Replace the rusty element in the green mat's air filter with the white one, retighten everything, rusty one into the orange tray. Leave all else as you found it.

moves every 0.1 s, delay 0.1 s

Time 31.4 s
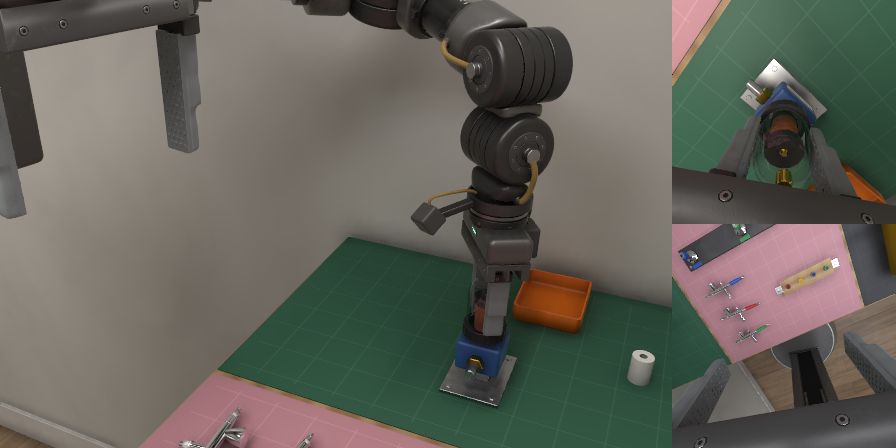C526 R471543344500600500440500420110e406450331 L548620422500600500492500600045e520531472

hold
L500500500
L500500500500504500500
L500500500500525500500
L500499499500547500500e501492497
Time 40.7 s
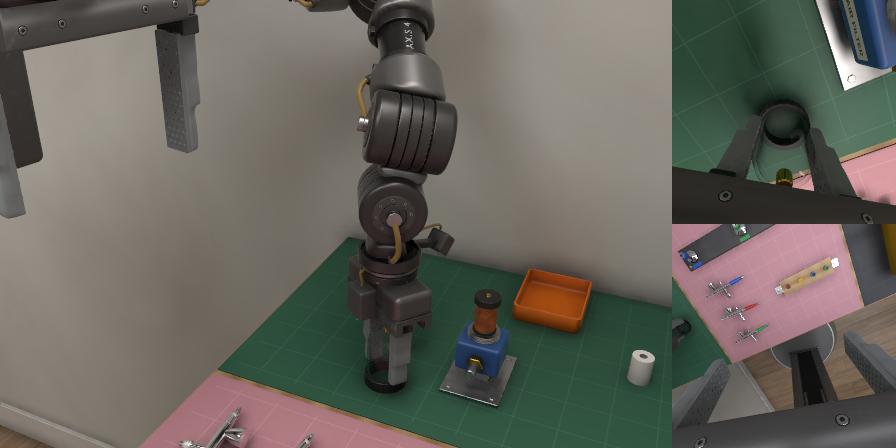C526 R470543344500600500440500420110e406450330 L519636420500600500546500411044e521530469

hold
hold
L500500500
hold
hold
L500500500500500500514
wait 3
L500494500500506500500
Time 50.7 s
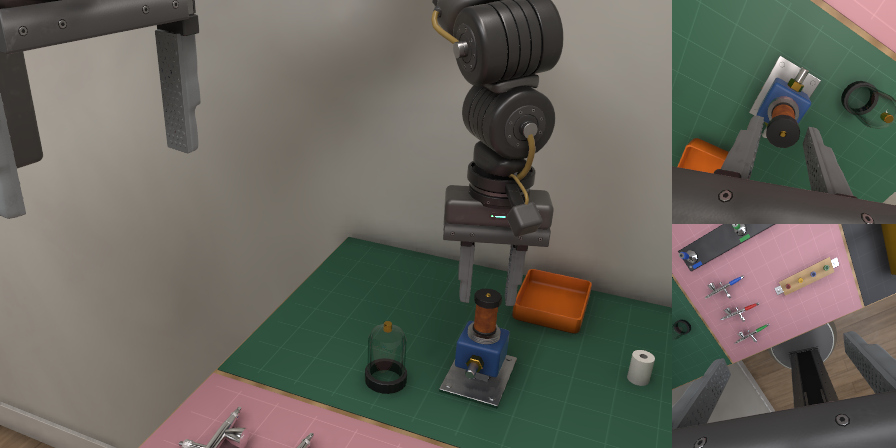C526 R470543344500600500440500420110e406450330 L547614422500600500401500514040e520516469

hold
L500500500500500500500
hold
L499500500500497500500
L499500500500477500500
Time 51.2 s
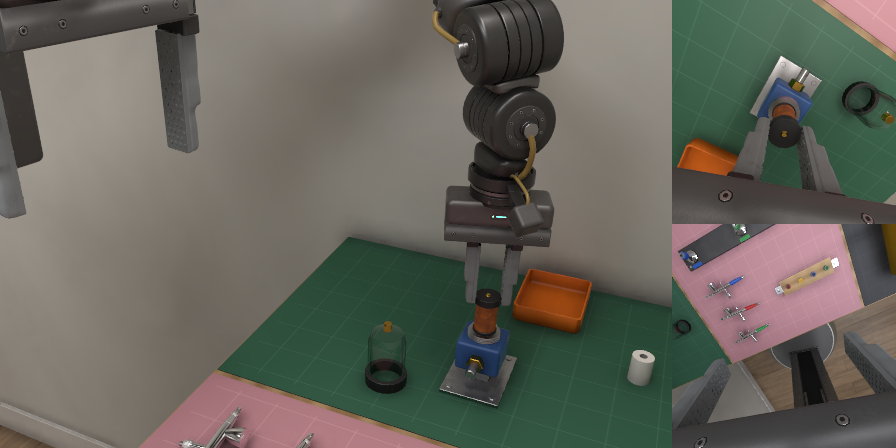C526 R470543344500600500440500420110e406450330 L548614422500600500401500513028e520516469

L499500500500454500500
L499500500500439500500
L500500500500436500500
L500500500500435500500
L500500500500435500500e500506502
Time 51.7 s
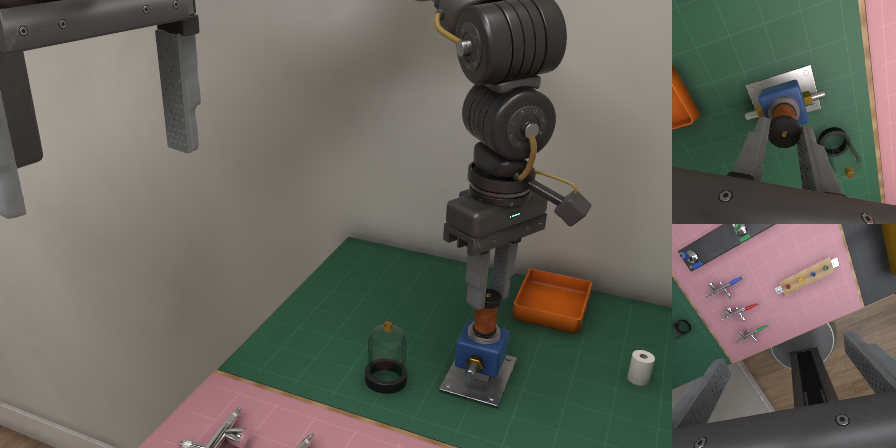C526 R470543344500600500440500420110e406450330 L548614422500600500425500434028e520519470

L500500500499435500500
L500500500499435500500
L500500500499434500500e499505502
L500500500499435500500e500497501
Re500500501 L500500500500434500500
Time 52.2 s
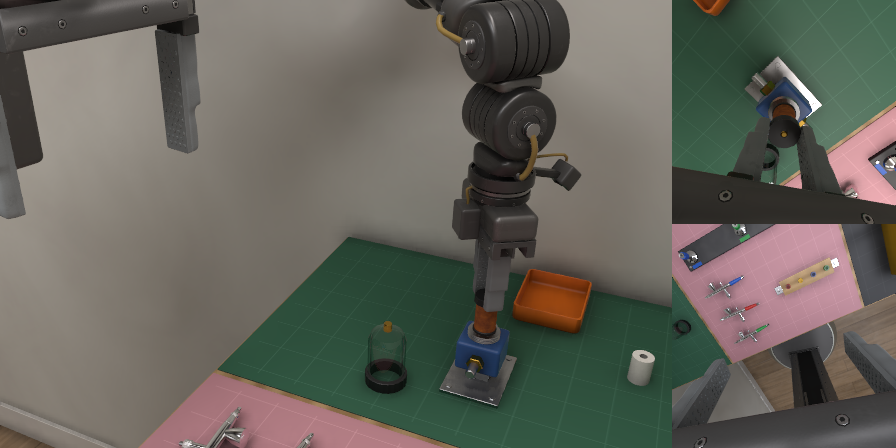C526 R470543344500600500440500420110e406450330 L547614422500600500526500404028e520522471

L500500500500435500500e500503501
L500500501500435500500e500499502
L500500501500435500500
L500500501500434500500e500500501
L500500501500435500500e500498500
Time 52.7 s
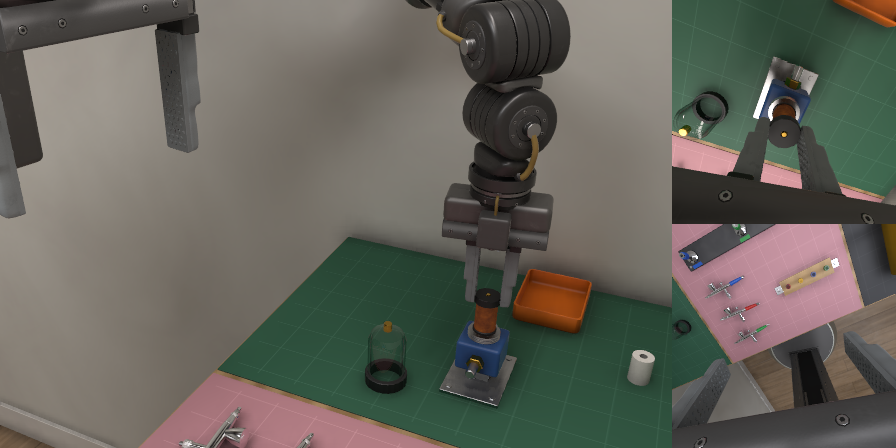C526 R470543344500600500440500420110e406450331 L548614422500600500598500482028e520522471

L500500501500435500500
L499500501500435500500e500501502
L499500501499434500500e499497501
L499500501499435500500
L499500501500435500500
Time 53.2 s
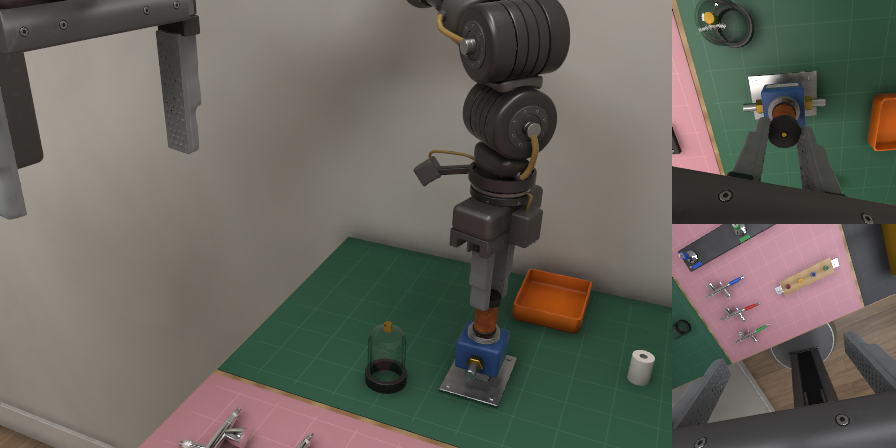C526 R471543344500600500440500420110e406450331 L548613422500600500559500581028e520522471

L499500501500438501500
L499500500499457500500
L499500500500481500500
L499500500500496500500
hold
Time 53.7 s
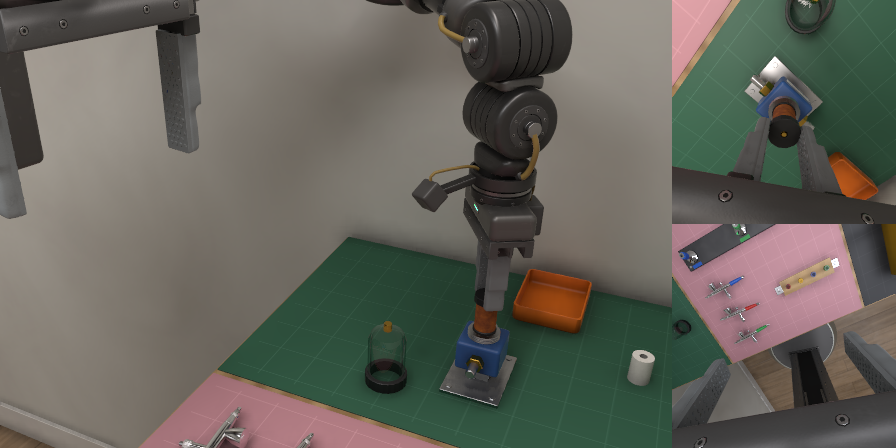C526 R471543344500600500440500420110e406450331 L548613422500600500491500600028e520524472

hold
L499500500500500500512
hold
hold
hold
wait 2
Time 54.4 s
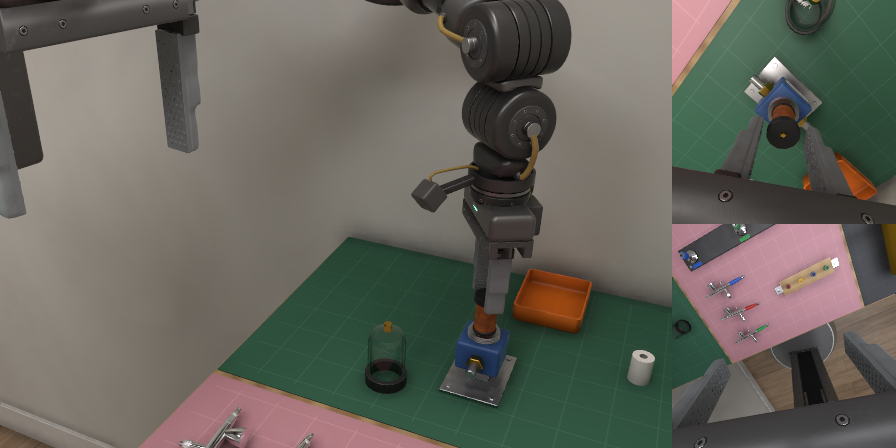C526 R470543344500600500440500420110e406450331 L548614422500600500491500600040e520524472

L500499500500512500500e500495499
L500499500500535500500
L500499500500555500500
L500500500500564500500e500494497
L500500500500565500500
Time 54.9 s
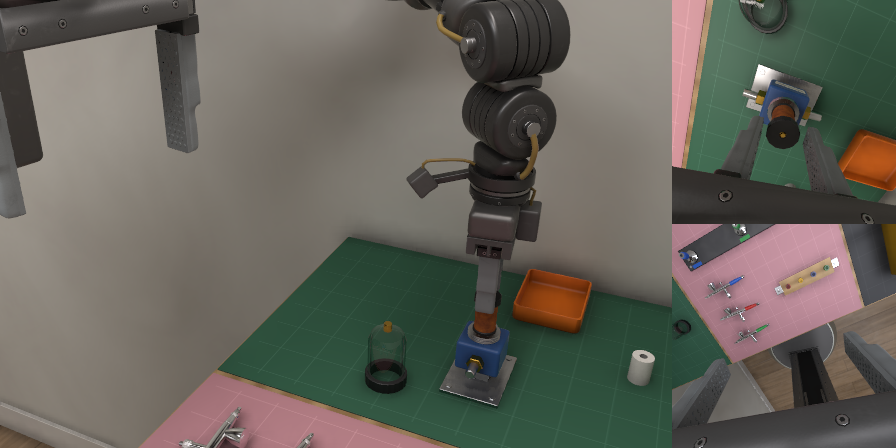C526 R470543344500600500440500420110e406450331 L548613422500600500541500591040e520523471

L499500500500565500500e500491498
L499499499500565500500
L500499500500565500500
L500500500500566500500e500492498
L500500500500566500500
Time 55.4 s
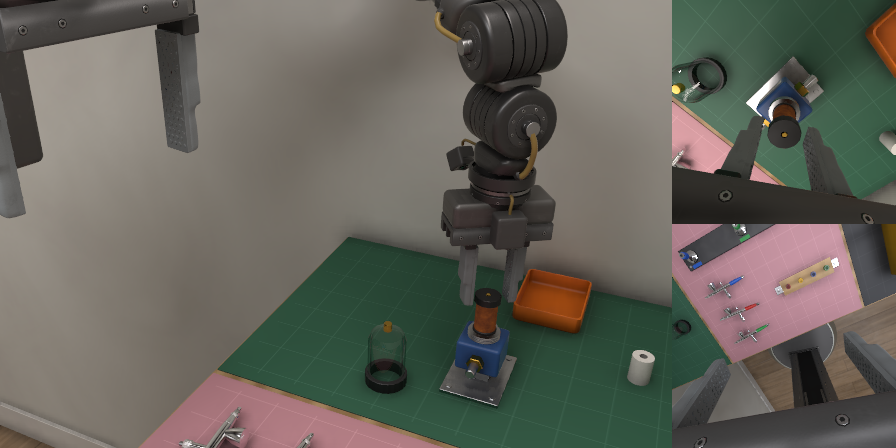C526 R470543344500600500440500420110e406450331 L548613422500600500600500503040e520519470

L500500499500566499500
L499500500500566499500
L500499500500565500500
L500500500500564500500e500499500
L500500500500565500500e500502501
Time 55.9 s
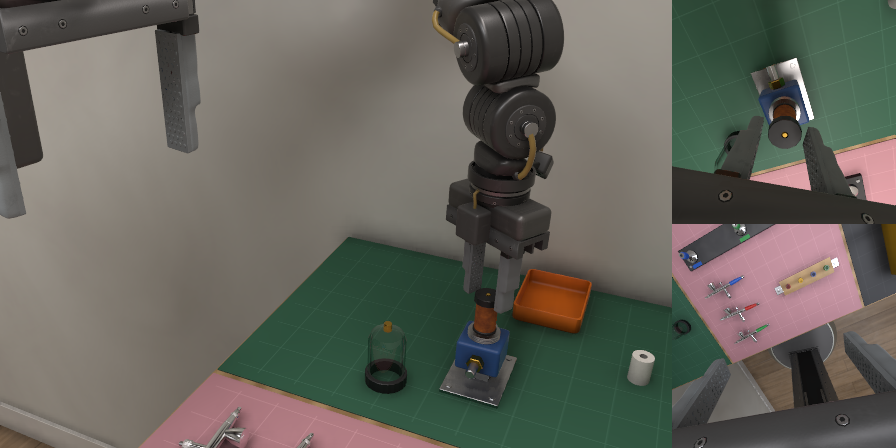C526 R470543344500600500440500420110e406450331 L548613422500600500546500411040e520516469

L500500501500566500500
L500500500500565500500e500502501
L500499499500565499500
L499500500500565499500
L499499500500566500500e500501501
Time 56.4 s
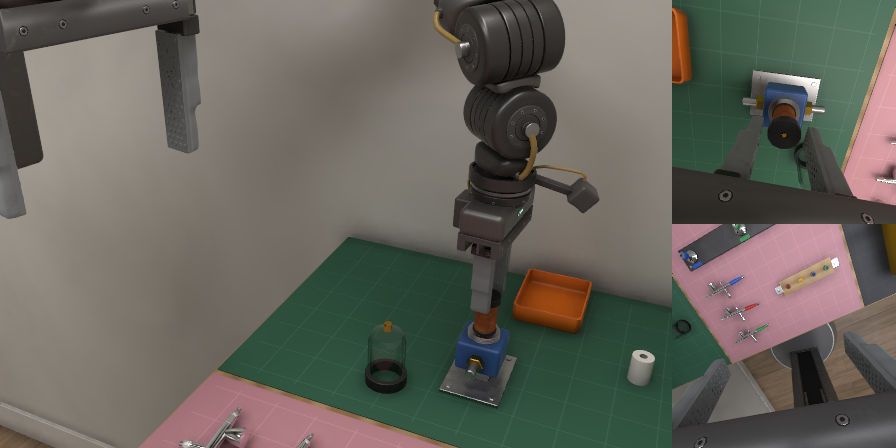C526 R471543344500600500440500420110e406450331 L548613422500600500440500420040e520516469

L500500500500565500500
L500500500500564500500e500502501
L500500500500554500500
L500500500500531500500
L500500500500511500500
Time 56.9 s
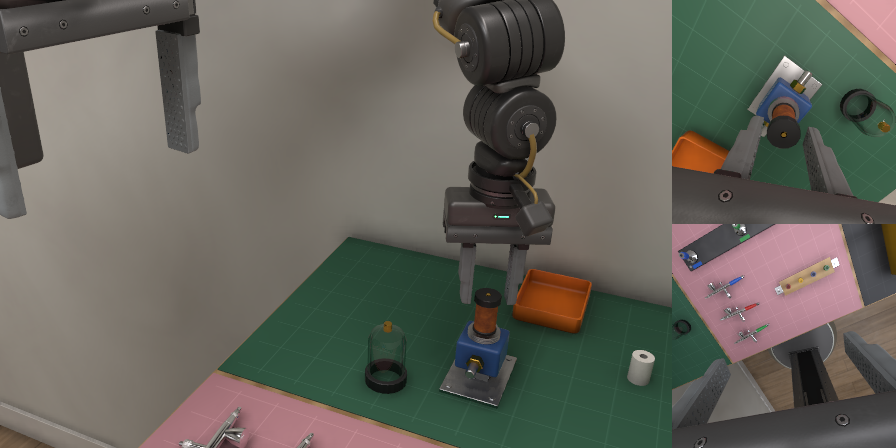C526 R471543344500600500440500420110e406450331 L548614422500600500400500510040e520516469

hold
hold
L500499500500499500477
hold
hold
L499500500
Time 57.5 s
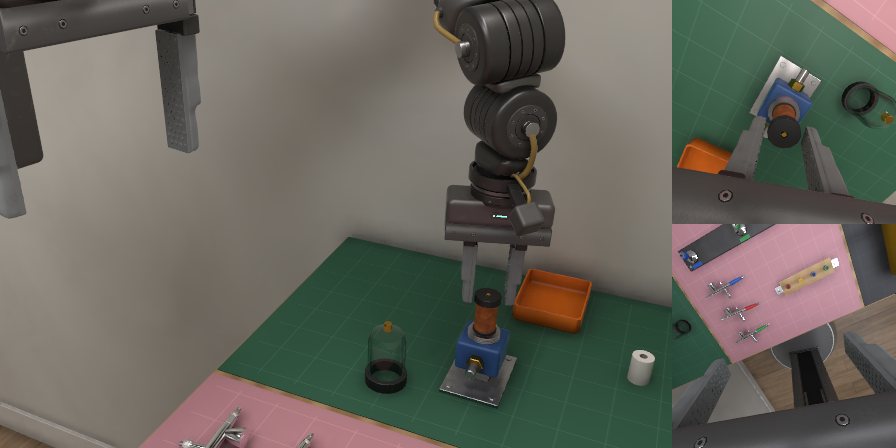C526 R471543344500600500440500420110e406450331 L548613422500600500401500513030e520516469

L499500500500498500500
L499500500500478500500
L499500500500454500500
L499500500500439500500
L499500500500435500500
